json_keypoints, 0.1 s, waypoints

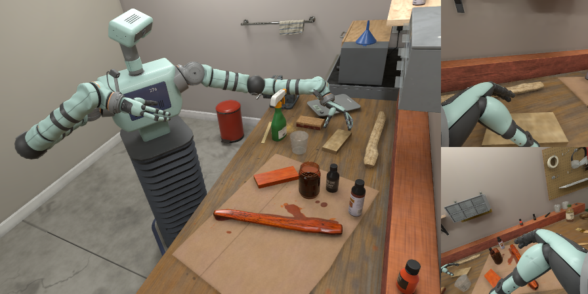R 470 -23 395, -9 88 -47, 100 7 -6, 81, tips 13 -10 103, 18 89 104, 3 90 105. L 523 665 73, 45 -51 -73, -75 -66 1, 81, tips 13 9 104, 18 -87 105, 3 -88 105. Camera 1293 -166 783, -77 29 -57, 45 88 -15
{"right": {"points": [480.6, -128.1, 451.4, 419.6, -26.5, 397.7, 519.8, -19.1, 392.1], "thumb": [12.6, -10.3, 103.3], "index": [17.8, 89.0, 104.3], "middle": [3.4, 89.6, 105.3]}, "left": {"points": [469.0, 726.2, 161.1, 484.8, 631.3, 73.5, 560.3, 697.9, 72.8], "thumb": [12.7, 9.1, 103.7], "index": [17.8, -87.3, 104.9], "middle": [3.4, -87.8, 105.2]}}

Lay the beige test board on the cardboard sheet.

{"right": {"points": [480.6, -128.7, 450.9, 419.9, -26.9, 397.2, 520.1, -19.7, 391.9]}, "left": {"points": [480.2, 718.2, 136.3, 497.0, 623.6, 49.1, 571.1, 688.5, 48.6], "thumb": [12.7, 7.1, 103.7], "index": [17.8, -85.3, 104.9], "middle": [3.4, -85.8, 105.2]}}
